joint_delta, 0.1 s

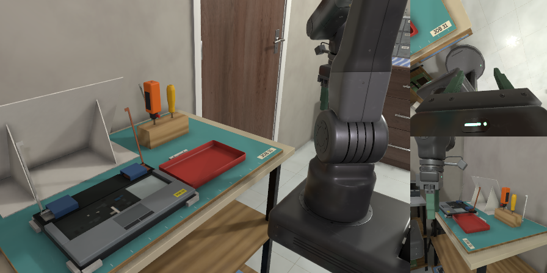R joints 48 4 118 -3 56 -25, 186 -252 1007, -1 -6 -100, -37 -93 5, 70. Torso joints 449. Base. Camera -119 666 1325, 60 -67 -43, -75 -67 -1

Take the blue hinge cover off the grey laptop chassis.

R380459536494506678500 B500500500
